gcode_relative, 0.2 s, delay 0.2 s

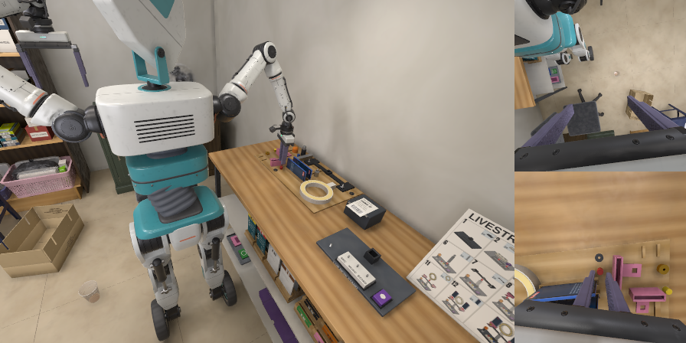R 116 -595 65, -1 0 -100, 97 -24 -1, 25. L 339 282 472, 0 0 -100, 0 100 0, 128. Base. Camera -763 82 720, 71 -42 -56, -47 -88 6

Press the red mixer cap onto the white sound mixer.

T1 G91 G1 X-0.1 Y0.2 Z-14.5 A-0.4 B-0.3 C0.0 S25.5
